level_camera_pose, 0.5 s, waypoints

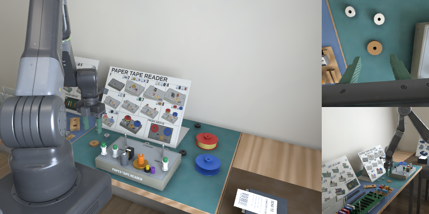R -265 566 948, 1 100 -1, 91 -1 -42, 56. Base. Camera 1389, 2 43 90, 100 -4 0
R434642487501600499591499458056 B500500500

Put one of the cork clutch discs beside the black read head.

R434657487500600499591500458056
